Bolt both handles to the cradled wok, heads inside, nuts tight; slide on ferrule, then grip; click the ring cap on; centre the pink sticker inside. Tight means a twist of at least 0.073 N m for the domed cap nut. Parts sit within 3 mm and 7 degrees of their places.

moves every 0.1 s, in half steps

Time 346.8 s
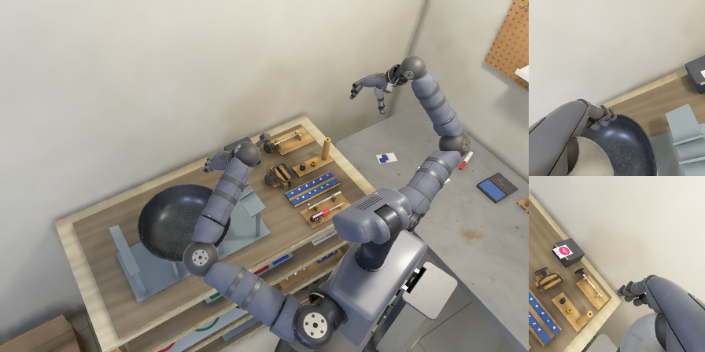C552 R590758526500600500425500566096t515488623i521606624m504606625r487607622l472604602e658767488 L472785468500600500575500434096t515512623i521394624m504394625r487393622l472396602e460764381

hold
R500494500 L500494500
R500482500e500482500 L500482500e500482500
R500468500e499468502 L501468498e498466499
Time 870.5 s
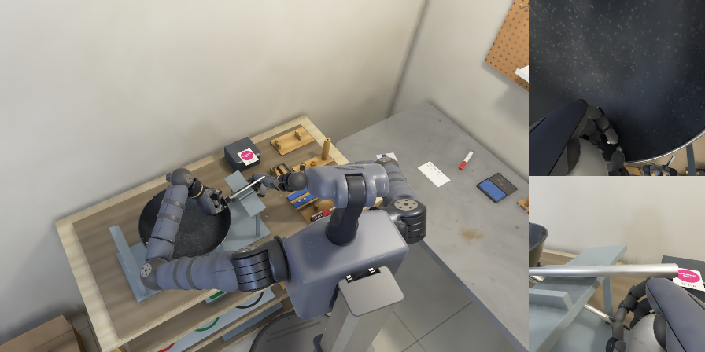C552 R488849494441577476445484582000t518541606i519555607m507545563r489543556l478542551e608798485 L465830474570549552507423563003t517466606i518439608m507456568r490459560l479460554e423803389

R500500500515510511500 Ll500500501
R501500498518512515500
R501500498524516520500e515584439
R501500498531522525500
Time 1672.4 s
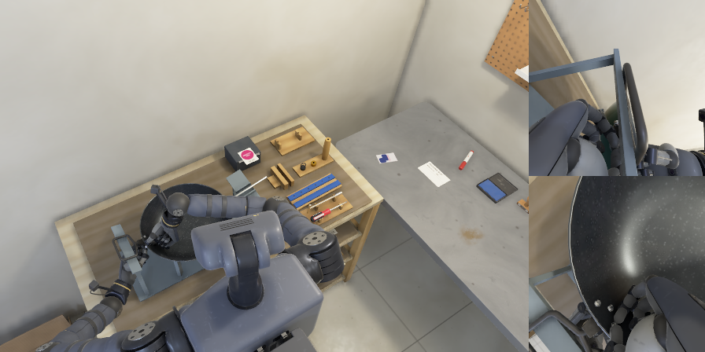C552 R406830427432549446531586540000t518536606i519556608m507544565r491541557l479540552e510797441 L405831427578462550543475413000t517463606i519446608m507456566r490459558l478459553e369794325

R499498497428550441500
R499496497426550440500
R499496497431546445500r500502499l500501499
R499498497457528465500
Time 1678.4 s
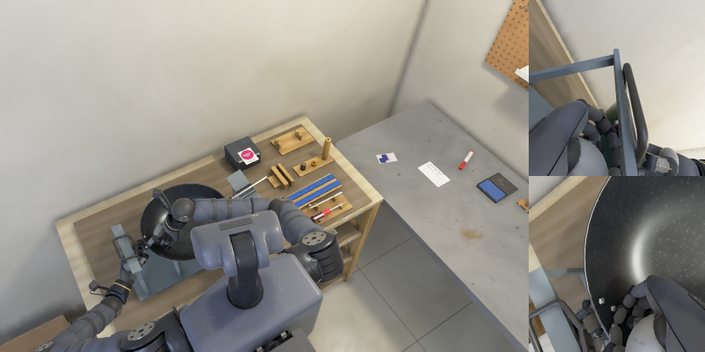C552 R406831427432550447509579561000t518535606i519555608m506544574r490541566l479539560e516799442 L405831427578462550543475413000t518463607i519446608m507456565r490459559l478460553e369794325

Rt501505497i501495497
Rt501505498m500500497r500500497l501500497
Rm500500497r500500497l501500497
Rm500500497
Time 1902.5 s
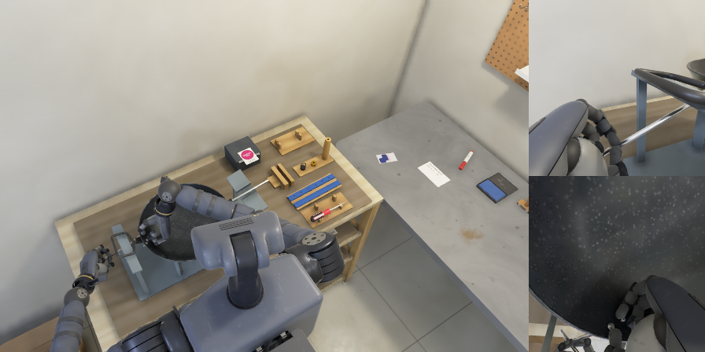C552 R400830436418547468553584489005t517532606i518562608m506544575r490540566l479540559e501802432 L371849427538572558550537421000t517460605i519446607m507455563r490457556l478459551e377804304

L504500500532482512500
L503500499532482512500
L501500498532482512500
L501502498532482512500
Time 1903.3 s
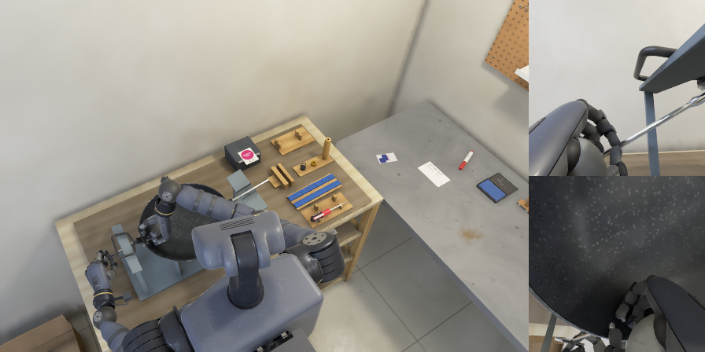C552 R401830436418547468552584489005t517532606i518562608m506544575r490540566l479540559e501802432 L370848428508542590556573460000t517460605i519446607m507455563r490457556l478459551e430834318

R498500499 L497500501
L498500499500500500500
hold
hold
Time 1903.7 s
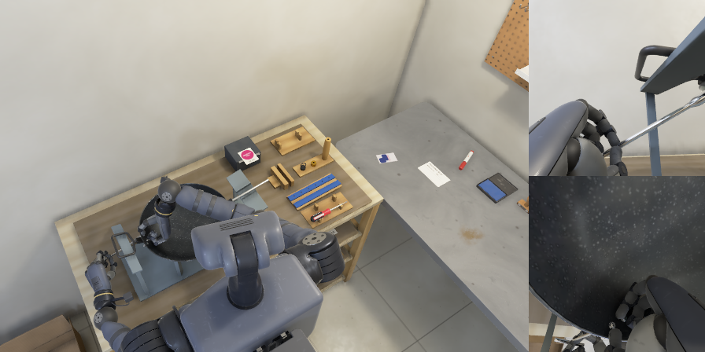C552 R400830436418547468552584489005t517532606i518562608m506544575r490540566l479540559e501802432 L370848428508541591556574462000t517460605i519446607m507455563r490457556l478459551e431834319

R500500500502500501500t500501500i500499500
R499500502512494503500t500502499m500500499
R500502504522488505500t500504498i500496498m500500497r500500498l500500498 L502498501
R500500504527484508500t500500501i500499500m499500500r499500500l500499500 L504498502
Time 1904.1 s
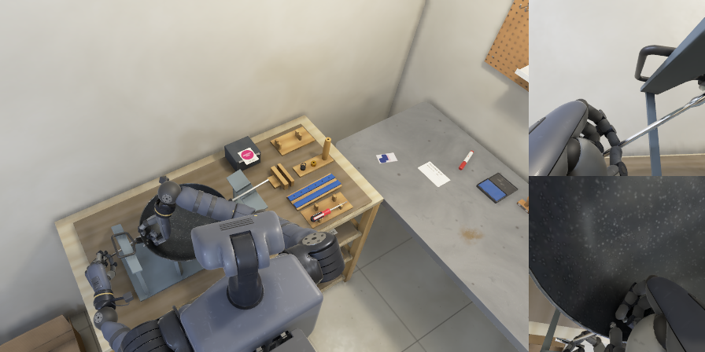C552 R400830436418548468551586498002t517534605i518560607m506544573r490540566l479540559e502802432 L370848428508541591556574462000t517460605i519446607m507455563r490457556l478459551e431834319

R499500502528484510500t500499501m500500501
R500502500528484510500r500500501l500500501 L504498502
R502502501528484510500
R502500501526484510500
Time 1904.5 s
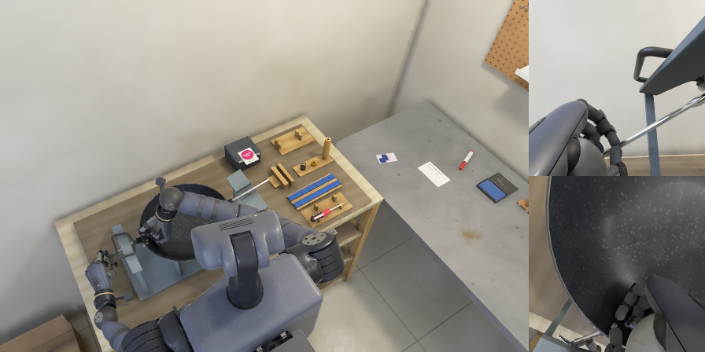C552 R400831436418548468543588523003t517533606i518560608m506544574r490540566l479539559e505803433 L370848428508541591555574462000t517460605i519446607m507455563r490457556l478459551e431834319

R502500501526486510500
R500500500527486512500
R500500500526486512500
R500502500515490505500
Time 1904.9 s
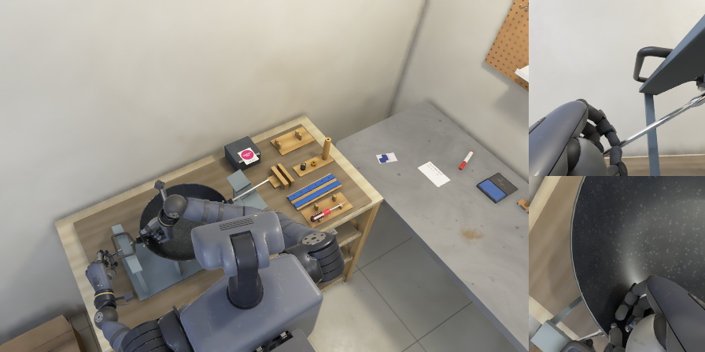C552 R400831437418548469532584544003t517533606i518560608m507544574r490540566l479539559e509805434 L370848428508541591555574462000t517460605i519446607m507455563r490457556l478459551e431834319

R498502499
R496500498
R496500498
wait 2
R496502498t500505500i500496500
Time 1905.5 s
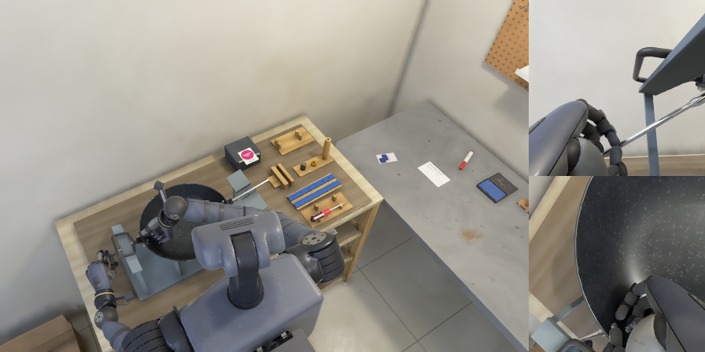C552 R400831437418548469531583546003t517534606i518560607m507544574r490540566l479539559e509804434 L370848428508541591555574462000t517460605i519446607m507455563r490457556l478459551e431834319

hold
Ri500496501
R496502498500500500500t500498500i500496501
Ri500496501
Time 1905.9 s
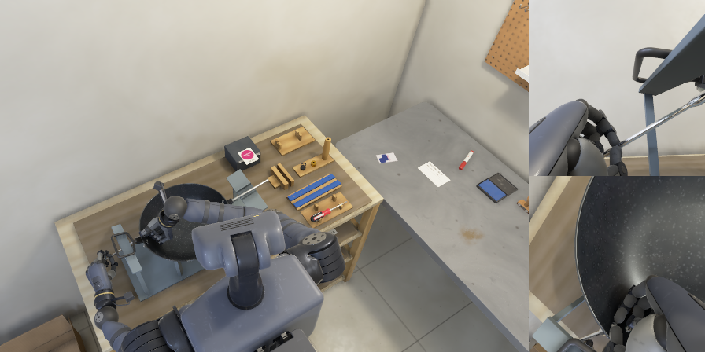C552 R400831437418548469531583547000t517535607i519555608m507544574r490540566l479539559e509804434 L370848428508541591555574462000t517460605i519446607m507455563r490457556l478459551e431834319

Ri500495500
Rt500502499i500499499
Rt501506498i501497498m500500497r500500497l500500498
R497500497t501506497l501500497
Ri501496498m500500497r500500497
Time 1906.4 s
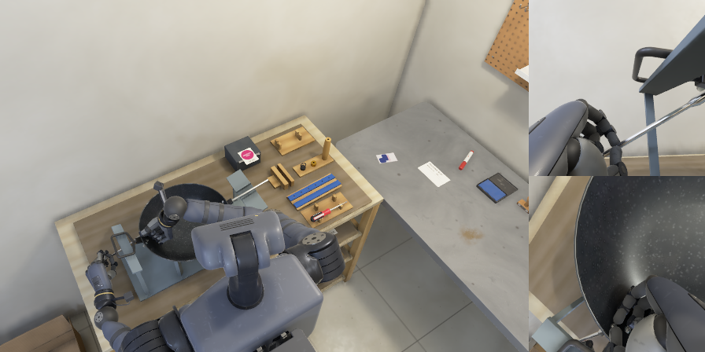C552 R400831437418548469531583547000t517535607i519554608m507544572r490540564l479539558e509804434 L370848428508541591555574462000t517460605i519446607m507455563r490457556l478459551e431834319

Rm500500497r500500497l501501497
Rm500500497r500500497
Rm500500497r500500497l500500498
Rm500500497r500500497l500500498
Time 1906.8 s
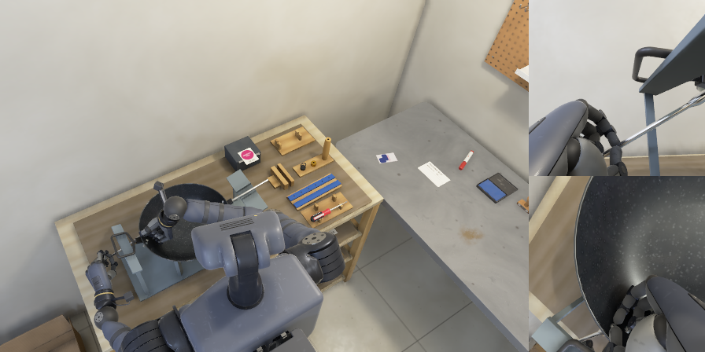C552 R400831437418548469531583547000t518535606i519554607m507544568r490540560l479540555e509805434 L370848428508541591555574462000t517460605i519446607m507455563r490457556l478459551e431834319

hold
Rt501508497i501494497m500500497r500501498l500501498
Rt501509496m500500497r500501498
Ri501493496l500501498
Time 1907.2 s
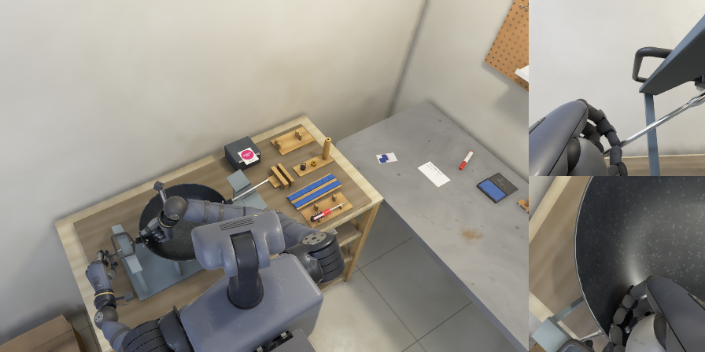C552 R400831437418548469531583547000t518535607i520554607m507544565r490541558l479541552e509805434 L370848428508541591555574462000t517460605i519446607m507455563r490457556l478459551e431834319

Rm500501498r499501499
Rr499501499l500501499
hold
hold
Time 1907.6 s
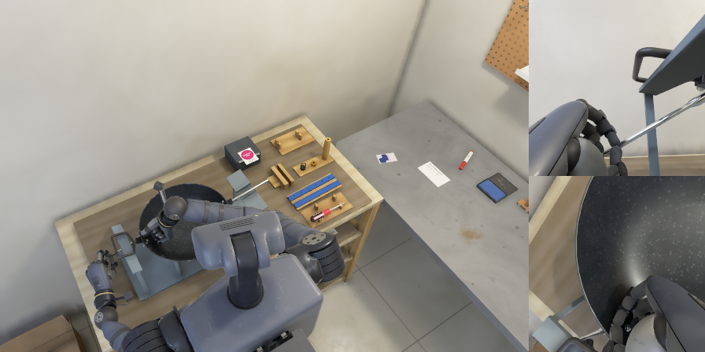C552 R400831436418548469531583547000t518537606i520549604m507545563r490542556l478542551e509804434 L370848428508541591555574462000t517460605i519446607m507455563r490457556l478459551e431834319

Rt501508496r500502499
R500504500493504497500e497496503
R500504500479512493500
R500504500472516490500
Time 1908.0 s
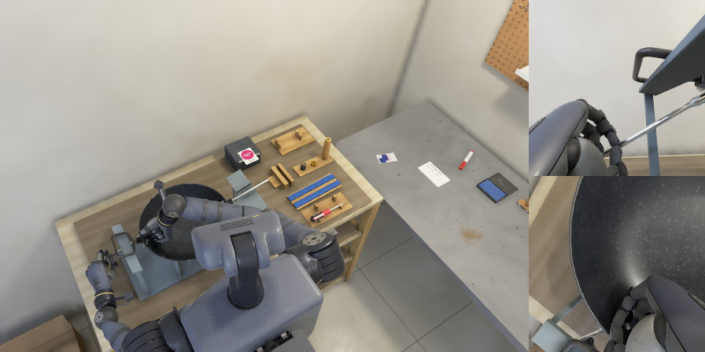C552 R400830436418548469536586537000t518537606i520549604m507545563r490543556l478542551e508804434 L370848428508541591555574462000t517460605i519446607m507455563r490457556l478459551e431834319

R498504499468518488500
R498504499469518486500
R500504500469518486500
R500504500468518488500
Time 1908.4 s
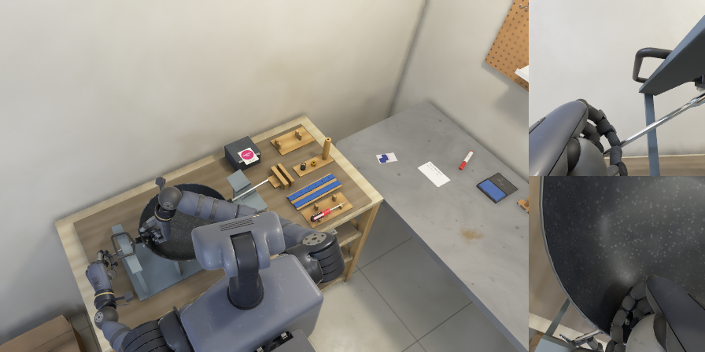C552 R400830436418548469547588512000t517537606i520549604m507545563r490543556l478542551e503803433 L370848428508541591555574462000t517460605i519446607m507455563r490457556l478459551e431834319

R498504499466518487500
R500504500466518487500
R500504500468518488500
R501504498476514489500t501508496i500497500
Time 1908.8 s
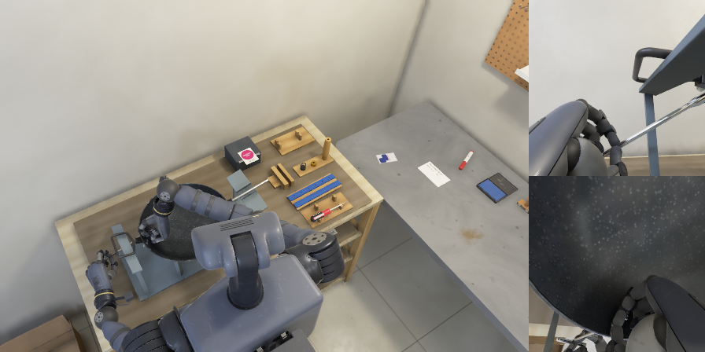C552 R399830436418548468554583486000t517537606i520549604m507545563r490543556l478542551e499802431 L370848428508541591555574462000t517460605i519446607m507455563r490457556l478459551e431834319

R501504498487506494500
Ri500496499
Rt501509496
hold
R500500500500500500500
hold
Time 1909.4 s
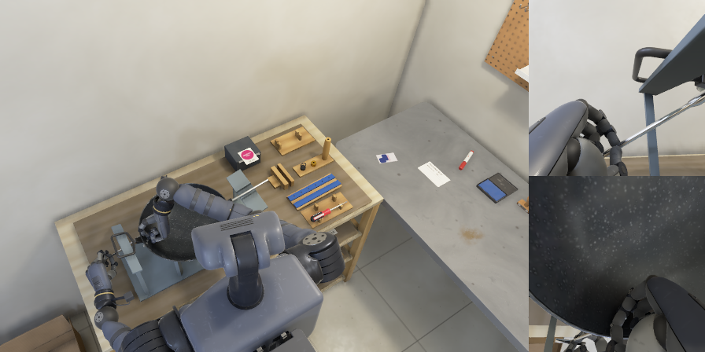C552 R400830436418548468555582483000t517538607i520549605m507545563r490543556l478542551e498801431 L370848428508541591555574462000t517460605i519446607m507455563r490457556l478459551e431834319

Rt502510495i501495498
hold
R500500500
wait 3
Rt501510495
R500504500t501506496i500499499m500500502r500498502l500499501
R500506500t501498498i499508501m500499507r500496504l501498505
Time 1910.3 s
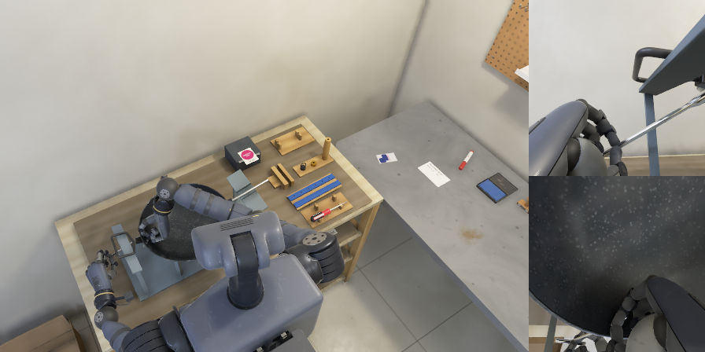C552 R400830436418548468554582483000t517538607i520549606m507545564r490542557l478541551e498801431 L370848428508541591555574462000t517460605i519446607m507455563r490457556l478459551e431834319

Rt500494499i498513502r500499506l501497506
Rt500494500i498513503r500499505l501498506
Rm500500502
Rm500500502r500500502l500500503
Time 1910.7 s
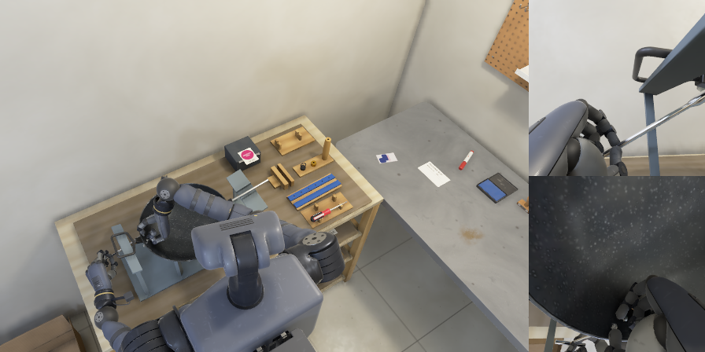C552 R400830436418548468555582483006t517532607i518562608m507544571r490540563l479539559e498802431 L370848428508541591555574462000t517460605i519446607m507455563r490457556l478459551e431834319

Rr500500502
R501498498t501501500m499500504r500500502
R503498497m499500502r500500502
R503498497t500501500m500500502
Ri500499500m500500501r500500501
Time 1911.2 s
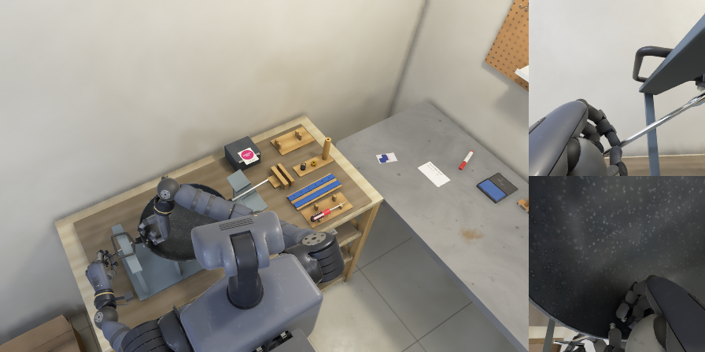C552 R400830436418548468555582483006t518532607i518563608m506544573r490540566l479539560e499802431 L370848428508541591555574462000t517460605i519446607m507455563r490457556l478459551e431834319

hold
hold
hold
hold
